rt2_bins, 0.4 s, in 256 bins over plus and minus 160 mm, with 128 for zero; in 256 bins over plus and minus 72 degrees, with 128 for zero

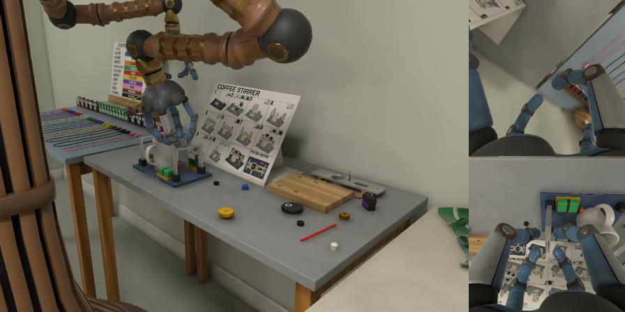R 363 -88 149, 33 -5 -94, 67 72 20, 41, tips 0 -30 179, 31 0 179, 0 30 179, -30 0 179. L 636 306 270, 0 0 -100, -100 6 0, 30, tips 0 25 163, 146 0 158, 0 -25 163, -143 0 160. Base. Camera -281 -1000 452, 66 68 -31, 72 -69 1

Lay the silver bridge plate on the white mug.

0 146 97 141 126 131 142 164 128 115 128 140 128 128 128 141 129 115 128 128 128 128 128 128 128 128 215 128 128 128 128 128 128 128 128 128 128 128 128 128 128 128
